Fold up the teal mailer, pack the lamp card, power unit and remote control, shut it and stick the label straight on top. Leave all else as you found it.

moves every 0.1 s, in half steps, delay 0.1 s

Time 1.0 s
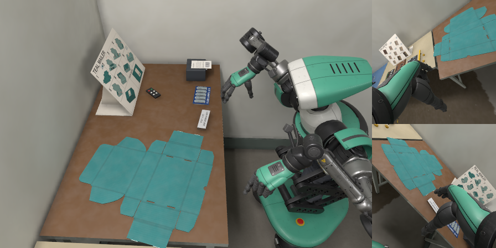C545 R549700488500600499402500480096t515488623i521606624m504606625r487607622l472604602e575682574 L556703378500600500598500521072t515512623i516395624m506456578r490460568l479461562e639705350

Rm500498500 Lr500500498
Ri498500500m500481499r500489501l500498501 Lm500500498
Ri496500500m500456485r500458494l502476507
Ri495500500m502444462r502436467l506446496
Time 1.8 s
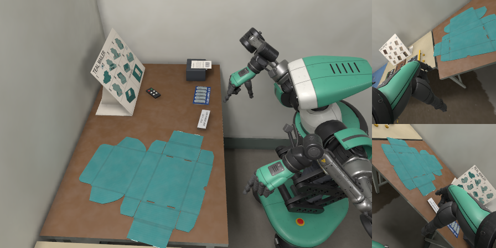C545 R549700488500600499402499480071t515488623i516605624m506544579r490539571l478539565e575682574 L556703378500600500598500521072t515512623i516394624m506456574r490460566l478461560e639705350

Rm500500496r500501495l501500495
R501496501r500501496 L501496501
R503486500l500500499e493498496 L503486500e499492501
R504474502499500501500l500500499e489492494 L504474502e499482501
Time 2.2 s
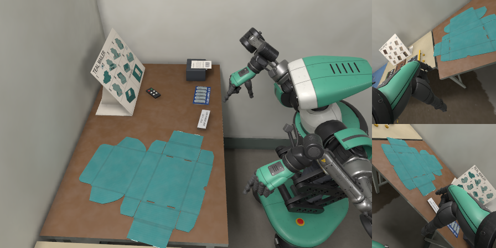C545 R549699488500600499402500480072t515488623i516605624m506544575r490540567l479539560e575682573 L556702378500600500598500521072t515512623i516394624m506456574r490460566l478461560e639705350

R506464500e492482494 L504462502500500503500e503470503
R506456500e499470496 L504456502e507460504
R504452502501500501500e502464493 L503450500e503454506
R500442500e503460492 L500440500e498450507
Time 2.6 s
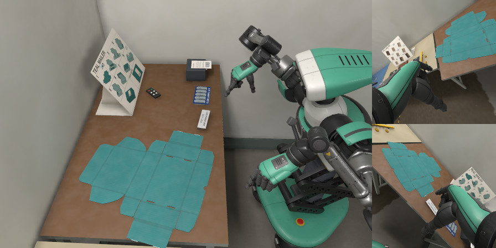C545 R550690488499600499402498480072t515488623i516605624m506544575r490540566l479539560e574677572 L557693378499600499598501522072t515512623i516394624m506456574r490460566l478461560e639697351

R500452500e503466494 L501452501e500456506
R500458500e504468496 L501460501e501462504
R500464500e506470500 L500466500e504464504
R500466500e506468500 L500464500e507464504
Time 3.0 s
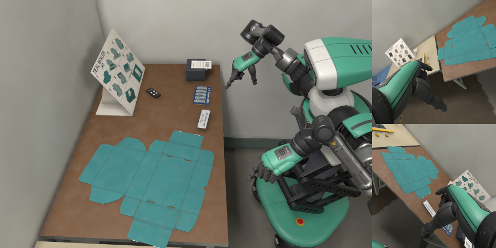C545 R550681488498600499402498480072t515488623i516605624m506544575r490540566l479539560e575669571 L557684378499600499598501522072t515512623i516394624m506456574r490460566l478461560e639688352

R501458499e507464499 L500458500e506458506
R501458499e508464500 L500458500e506458506
R501466501e508468500 L500466500e507464504
R499466501e507470502 L500466500e507466504
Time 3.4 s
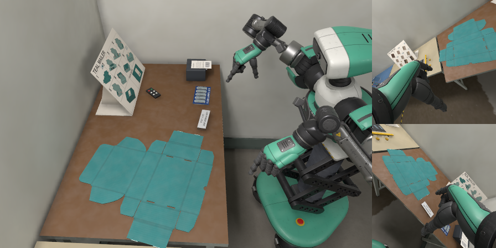C545 R550673488498600499402498480072t515488623i516605624m506544575r490540566l479539560e577662571 L557676378499600499598501521072t515512623i516394624m506456574r490460566l478461560e640680353

R500460500e507464499 L500460500e506460506
R500454500e510460499 L500454500e505452509
R500452500e510458499 L500454500e504452507
R500458500e510462499 L500458500e504456507
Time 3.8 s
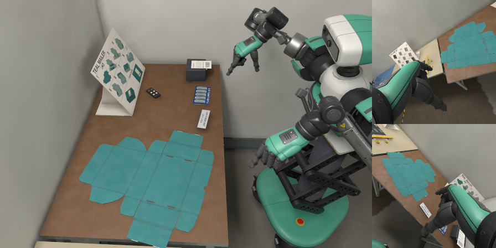C545 R550664489498600499402498480072t515488623i516605624m506544575r490540566l479539560e578654570 L557667378499600499598501522072t515512623i516394624m506456574r490460566l478461560e641671354

R499462499e506468497 L499462501e503462506
R499464499e506468497 L499464501e503464506
R499458499e506464497 L497458500e501460507
R500456500e507462499 L500456500e501458507
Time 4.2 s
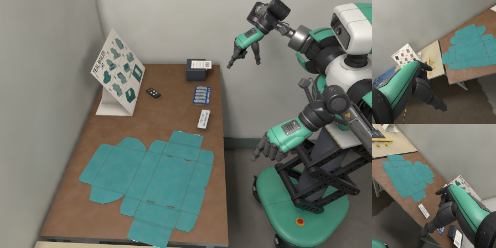C545 R550656488498600499402498480072t515488623i516605624m506544575r490540566l479539560e579647569 L557659378499600499598501522072t515512623i516394624m506456574r490460566l478461560e641663355

R500452500499500499500e507462496 L500452500500500500500e500456508
R500454500e506462494 L500454500e498456507
R500462500e504468496 L499462499e500462506
R497466500e503474494 L497466500e498468507
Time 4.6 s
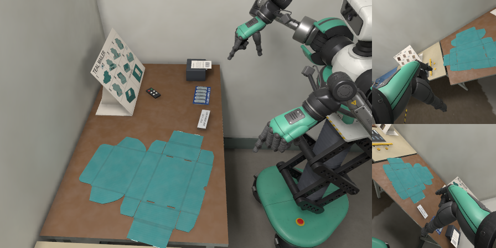C545 R550647488499600499402499480072t515488623i516605624m506544575r490540566l479539560e581640568 L557650378499600499598501521072t515512623i516394624m506456574r490460566l478461560e641654357

R497462500e502470493 L497462500e498466507
R500462500e503470494 L499462501501500499500e498464507
R500470500e502476496 L500472500e501468504
R500482500e499490493 L500482500e498484504
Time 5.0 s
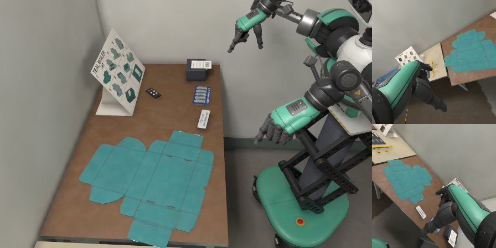C545 R549640488499600499402499480072t515488623i516605624m506544575r490540566l479539560e581634567 L556643378500600500598500521072t515512623i516394624m506456574r490460566l478461560e641647358

R497492500e495504491 Le491500505
Re495508491
R497500500501500499500
hold
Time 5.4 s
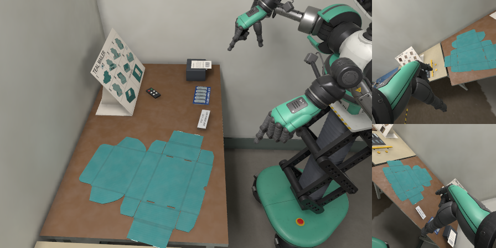C545 R549639488500600499402499480072t515488623i516605624m506544575r490540566l479539560e580635566 L556643378500600500598500522072t515512623i516394624m506456574r490460566l478461560e640648359

hold
R500530489500486500500e507502519 L514532529499506501500t500499500i500501500
R495564477500472500500e512520527 L524566557500512503500t500494502i500506502
R492584474500464500500e509536527 L531588570500514503500t500489501i500511501e554526484
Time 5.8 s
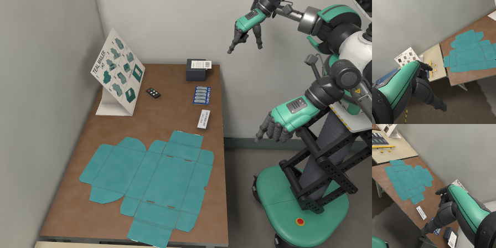C545 R548645486500600500404500471072t515488623i516605624m506544575r490540566l479539560e581636569 L558649383499600499598501517069t515511623i516396624m506456574r490460566l478461560e644651357

R493584473499462501500e505546520 L531584570500514503500t500486500i500515498e554518487
R492584472499462501500e504554513 L530586571501514501500t500488498i500512496e550514488
R492584472499464499500 L530588571503514503500t500491493i500510489
R492582472499464499500 L531586570503514503500t500490487i500511484
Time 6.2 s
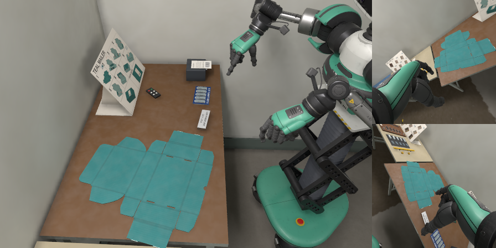C545 R546663480500600500415500447072t515488623i516605624m506544575r490540566l479539560e582646571 L565667398497600500600503507044t515495622i516414621m506456574r490460566l478461560e654654355

R492582472499464501500 L531586570500514503500t501490485i501511487
R492584472499464501500 L531586570500514503500t500492489i500503493
R491584473499464501500 L530586571500514503500t500495494i500502499
R493584473499464501500 L528586570501514501500t499499500i500503499
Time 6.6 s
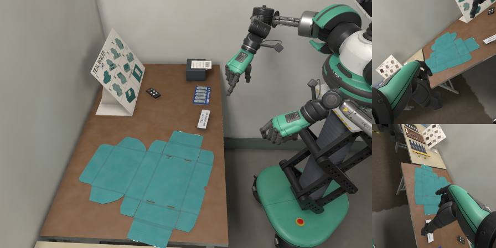C545 R544680474500600500431500427072t515488623i516605624m506544575r490540566l479539560e582655571 L571685412495600500600505497029t516484607i516423608m506456574r490460566l478461560e659657355

R492582472499464501500 L528586570500514503500t500492499i502511497m500500498r500500498l501500498
R492582472499464499500 L531586570500514503500t500498499i500501500m499500500r500500499l501500500
R492582472499464499500e498530483 L527582566500514503500m500500501
R492584472499464501500e496528479 L515554544501510501500r500500501
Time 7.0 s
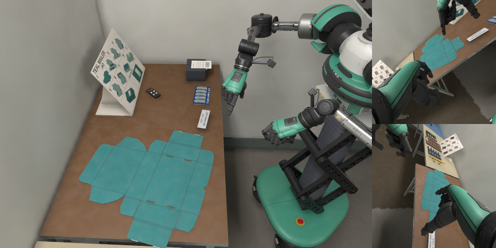C545 R543698469500600500452500412072t515488623i516605624m506544575r490540566l479539560e582663568 L577702426493600501599507487023t516480606i517427607m506456574r490460565l479461560e657665356

R492578474499466501500 L507522519
R496550484499478501500 Li500499500
R497518494
L500498500
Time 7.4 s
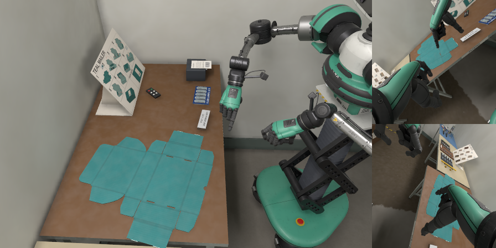C545 R541709465500600500468499405072t515488623i516605624m506544575r490540566l479539560e582667565 L578705429493600501599507485025t516481606i516425608m506456575r490460566l479461560e657666357

hold
hold
hold
R500520494500492500500 L502532520501504501500
R497542489501486499500 L505566540500508503500
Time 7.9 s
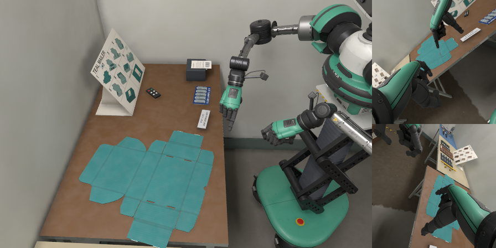C545 R541709465499600499468499405072t515488623i516605624m506544575r490540566l479539560e582667565 L578705429493600501599507485026t516481606i516425608m506456575r490460566l479461560e657667357

R496556487501482499500 L505586551500510503500e483548519
R495554486500482500500 L502584551500510503500
R495554486500482500500 L505584551500510503500
R496554487499482499500 L507582551500512503500
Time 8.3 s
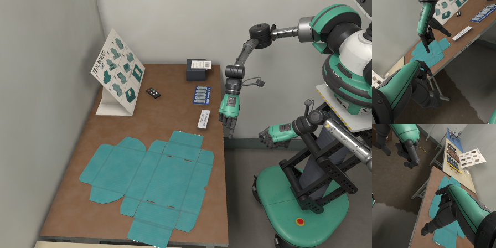C545 R540720462500600500480500402072t515488623i516605624m506544575r490540566l479539560e581672560 L579722439492600502597509478026t516481606i516425608m506456575r490460566l479461560e653678362

R496554487500482500500 L506582550500512503500
R497550486499484501500 L505578545500510503500
R497532491499490501500 L504550530
L501518513
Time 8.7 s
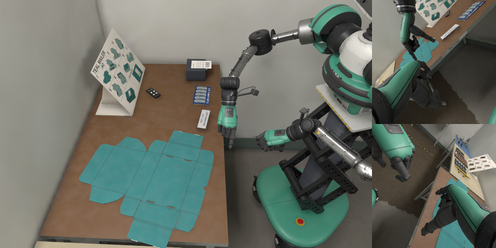C545 R540731460500600500492500400072t515488623i516605624m506544575r490540566l479539560e582676555 L580739449491600503595510471026t516481606i516425608m506456575r490460566l479461560e652687368

hold
hold
hold
hold
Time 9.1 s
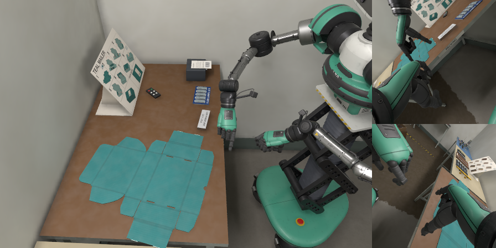C545 R540731460500600500492500400072t515488623i516605624m506544575r490540566l479539560e582676555 L580740449490599503595510471026t516481606i516425608m506456575r490460566l479461560e652688368

B501501499
B505505496
B510511492
B516516487
R497502494501500499500 L497502494 B521521483
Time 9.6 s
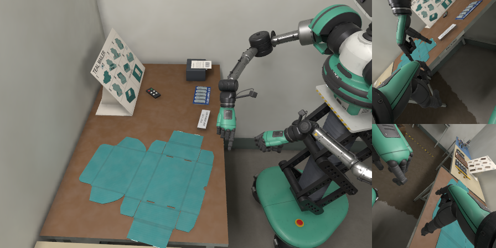C545 R538731459500600499491499400072t515488623i516605624m506544575r490540566l479539560e580676553 L578739448490599503595510469026t516481606i516425608m506456575r490460566l479461560e647688364

B526527479
B530532476
B535535472
B539538469
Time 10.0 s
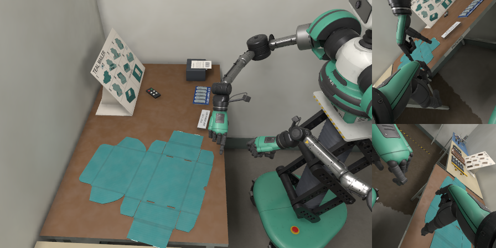C545 R528731453500600500485500401072t515488623i516605624m506544575r490540566l479539560e576676543 L567739439490599503593510464026t516481606i516425608m506456575r490460566l479461560e629688351

B542541467
B544544465
B545545464
B546546464
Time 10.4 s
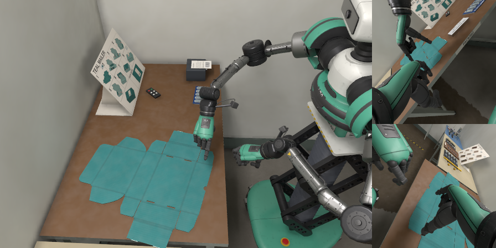C545 R511731446500600500475500403072t515488623i516605624m506544575r490540566l479539560e568676531 L550740429491599504589510455026t516481606i516425608m506456575r490460566l479461560e603688334

B546545464
B545545464
B543543465
B542542467
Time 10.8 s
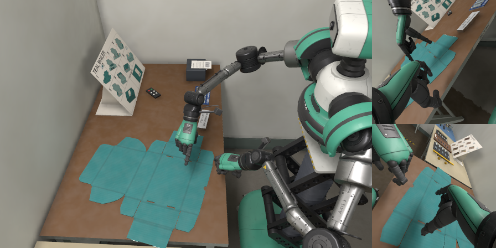C545 R494731440501600500465500406072t515488623i516605624m506544575r490540566l479539560e559676519 L530740419491599506584510446026t516481606i516425608m506456575r490460566l479461560e573688319

B539539469
B535535472
B530531475
B526527479
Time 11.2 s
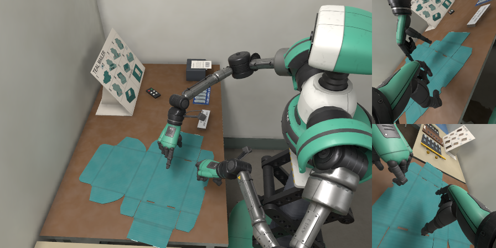C545 R478731436501600500458500409072t515488623i516605624m506544575r490540566l479539560e551676510 L512740412492599506579510439026t516481606i516425608m506456575r490460566l479461560e549688310

B521522483
B516516487
B510511492
hold
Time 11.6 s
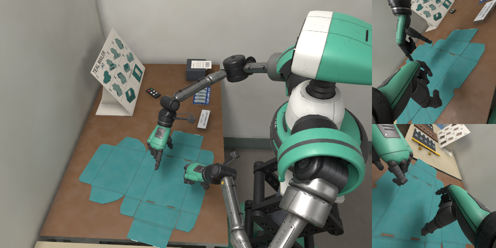C545 R470731435501600500453500412072t515488623i516605624m506544575r490540566l479539560e547676506 L503740410492599507576510435026t516481606i516425608m506456575r490460566l479461560e537688306

R504498502
hold
hold
hold
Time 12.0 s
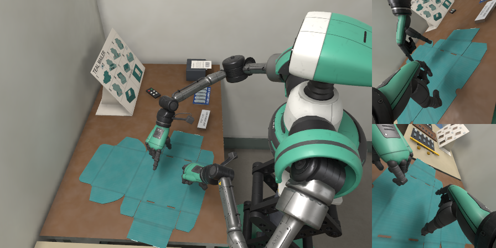C545 R470731435500600500453500412072t515488623i516605624m506544575r490540566l479539560e546676506 L503739410492599507575510435026t516481606i516425608m506456575r490460566l479461560e536688306

hold
hold
hold
R504546507 L523536500
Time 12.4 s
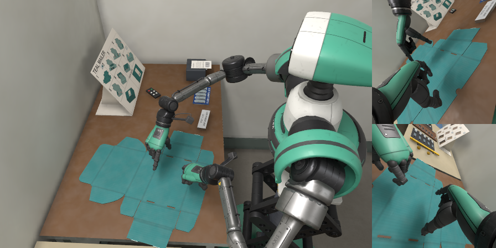C545 R470731435501600500453500412072t515488623i516605624m506544575r490540566l479539560e546676506 L503740409492599507576510435026t516481606i516425608m506456575r490460566l479461560e536688306

R503590511500502500500 L541570499500502500500
R504600513500502500500 L542578498
R501572507500502503500 L530558499
R501548504 L514540500500502500500
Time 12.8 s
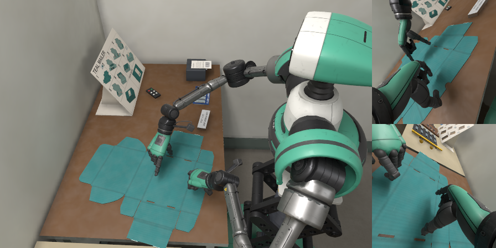C545 R470747437501600500453500412072t515488623i516606624m506544575r490540566l479539560e549683503 L510751409492599507575510435026t516481606i516425608m506456575r490460566l479461560e542692306

R501530501 L506528500
R500522500 L500520500
R500520500 L500516500
R500512500 L500512500
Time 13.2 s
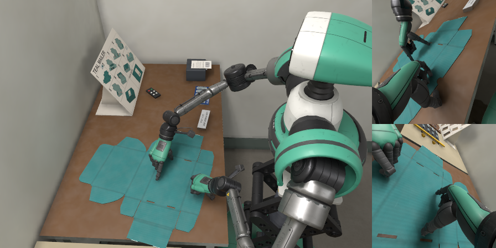C545 R471753437500600500452500412072t515487623i515606624m506544575r490540566l479539560e549685502 L511757409492599507574510434026t515481606i516425608m506456575r490460566l479461560e543694307

hold
Lt502501501
Rt501502501 Lt502502501
L496510498
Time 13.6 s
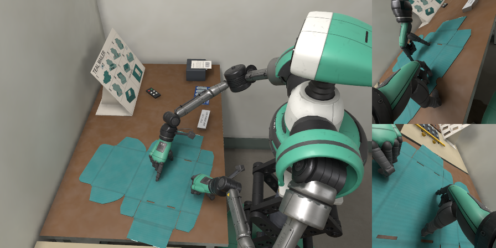C545 R471753437499600500452500412073t515486623i515605624m506544575r490540566l479539560e549685502 L511757409493600506574510434025t515480606i516425608m506456575r490460566l479461560e542694307

R500510503 L489508503t503502501
R500512503 L480504505t503502501
R500514503 L474502508t502502501
R500516503t501503501 L474500508t501501501
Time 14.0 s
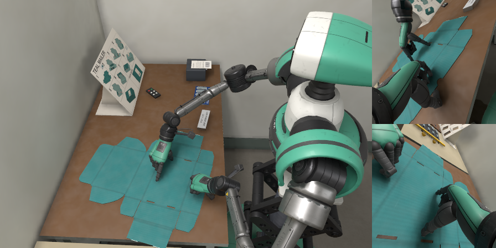C545 R471753437499600500452500412073t515487623i515606624m506544575r490540566l479539560e549685501 L509757410493600506574510434027t518482607i516425608m506456575r490460566l479461560e541694308

L483500505
Lt499498500
Rt501504501 Lt498497499
Lt497496499
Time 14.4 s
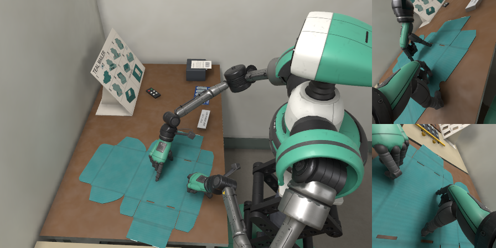C545 R470753437499600500452500412073t515487622i515606624m506544575r490540566l479539560e549685501 L508756411493600507574510434029t519485608i516425608m506456575r490460566l479461560e541694309

hold
Ri501500500 L496502498501500504500t497496499
Rt501504502 L500500497504500507500t497495499
Rt501504501 L502496496510500510500
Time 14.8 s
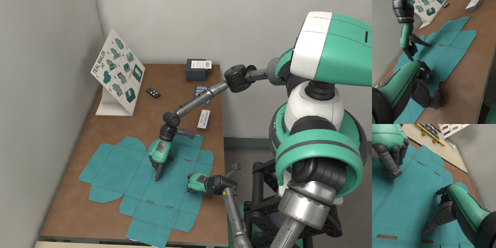C545 R470753437499600500452500412073t515487622i515606623m506544575r490540566l479539560e549685501 L508756411491599508574512434027t517483607i516425608m506456575r490460566l479461560e542694308

Rt501505501 L499492496515500516500t497496499e520494481
L496486498515500519500
L497484500514500517500
L496482498512500516500
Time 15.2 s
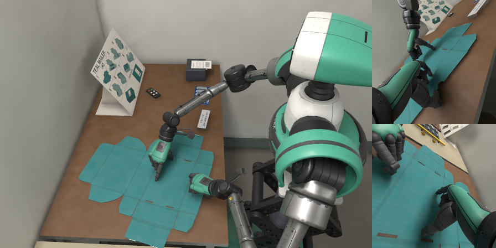C545 R470753438500600501452501412073t515487622i515607623m506544575r490540566l479539560e549685502 L508754411480596518572527436026t515482607i516425608m506456575r490460566l479461560e546694305

L494484500511500512500
Rt500505502i501497501 L496488501507500507500t500497498
Ri502497501
Ri502497501
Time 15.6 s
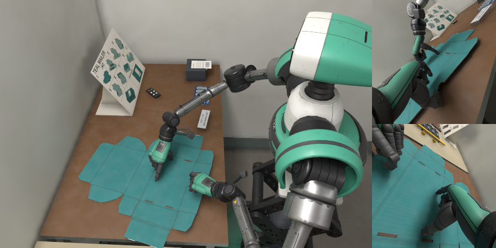C545 R470753437500600501452500412074t515486622i514607623m506544575r490540566l479539560e549685501 L507752411474594523570534437026t515481606i516425608m506456575r490460566l479461560e549693303

Ri502497501 Lt501497498
Rt500506502
Rt500507502i502496501
Ri502495502 L493492504t500498499
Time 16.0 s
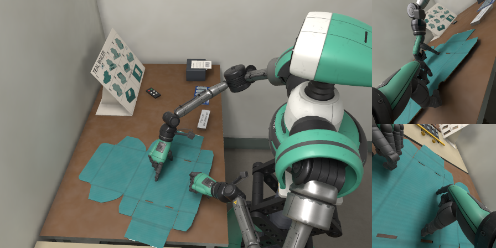C545 R470753437499600501452500412073t515486623i515606623m506544575r490540566l479539560e549685501 L508752410474594523570534437025t516480606i516425608m506456575r490460566l479461560e549693303

Ri503493502 L489488505497500497500
Ri503491503 L484484507492500491500t501499499
R504516502t501508502i503490503 L483482508488500484500t499498499
Ri502489503 L483482508482500478500
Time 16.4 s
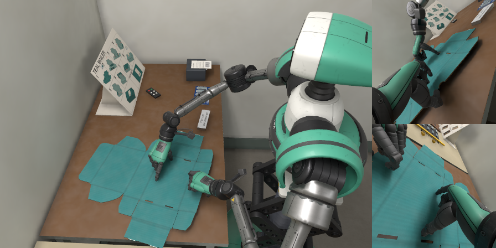C545 R470753437499600500452500412073t514486622i515604624m506544575r490540566l479539560e549685501 L506750411479596518572528436027t518482607i516425608m506456575r490460566l479461560e545692304

Ri502488504 L483484508479500476500t498497498
Ri502487504 L481484510478500474500t498497498
Rt503509503i502488503 L481486510479502476500
Rt503510503 L479486509479502476500t498497498
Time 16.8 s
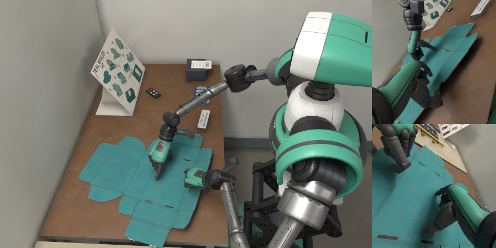C545 R470753437499600500452499412072t514486622i515602625m506544575r490540566l479539560e549685502 L504748411495600504575506434027t518482607i516425608m506456575r490460566l479461560e536691309

L479486509479502476500t499497497
Rt503510503 L479486509478500474500
Rt504510503 L477488508478500474500e452490546
L476490509478502474500
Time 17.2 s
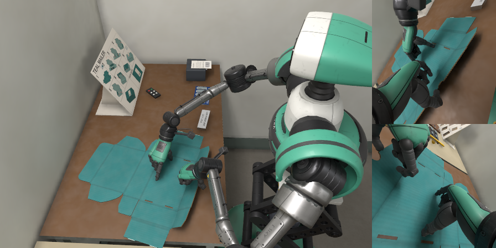C545 R470753437498600500452499412071t514487622i515602625m506544575r490540566l479539560e549685502 L501746412512599489574484435026t518481606i516425608m506456575r490460566l479461560e528690317

Rt504511503 L471492511479502476500
L469494511479500476500
L463496511482500478500t500498498
Rt505509502 L457498510492498491500
